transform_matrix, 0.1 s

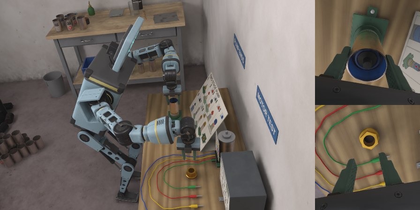R 604 -481 150, -1 0 -100, 100 2 -1, 40. L 457 -1 122, 0 -1 -100, 99 11 0, 58. Base. Camera 744 -1455 1256, -21 77 -61, 98 17 -12
right matrix: -0.019 1.000 -0.012 0.604 1.000 0.019 0.002 -0.481 0.003 -0.012 -1.000 0.150; gripper: 0.040
left matrix: -0.115 0.993 0.003 0.457 0.993 0.115 -0.006 -0.001 -0.007 0.002 -1.000 0.122; gripper: 0.058
base: 0.000 0.000 0.000

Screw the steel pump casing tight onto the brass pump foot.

right matrix: -0.019 1.000 -0.011 0.603 1.000 0.019 0.003 -0.481 0.003 -0.011 -1.000 0.150
left matrix: 0.369 0.929 -0.007 0.456 0.929 -0.369 -0.002 -0.002 -0.004 -0.006 -1.000 0.123; gripper: 0.048
